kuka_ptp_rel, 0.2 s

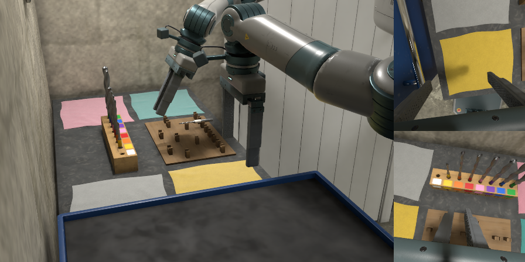R joints 69 23 -86 93 47 -72 60, 709 -40 924, 43 11 -89, 25 -97 0, 24. L joints 54 47 -60 115 69 -101 74, 531 263 954, 0 0 -100, 25 -97 0, 128. Torso joints 816. Camera 656 1120 1378, -4 -91 -41, -100 4 -1

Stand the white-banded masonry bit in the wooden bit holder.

R: PTP_REL {A1 1.50, A2 0.01, A3 0.38, A4 -2.92, A5 8.25, A6 -3.93, A7 -4.67}
